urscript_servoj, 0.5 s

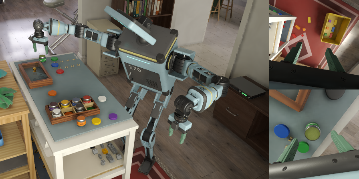R joints 137 106 -93 64 -99 100 -56, 215 -806 96, -1 1 -100, 23 -97 -1, 85. L joints 133 61 -99 85 96 -92 5, 549 435 117, 0 0 -100, 32 95 -1, 62. Torso joints 348. Base. Camera 1647 701 1072, -76 -37 -53, -48 87 9
servoj([2.3958, 1.8517, -1.6274, 1.1161, -1.7341, 1.7417, -0.9818]) # right
rq_move(57) # right
servoj([2.3234, 1.0713, -1.7343, 1.4859, 1.6743, -1.6017, 0.0856]) # left
rq_move(111) # left
set_torso([0.348])
set_base([0.000, 0.000, 0.0000])

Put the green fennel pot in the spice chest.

servoj([2.3816, 1.8740, -1.6820, 1.1517, -1.7015, 1.6825, -0.9608]) # right
rq_move(90) # right
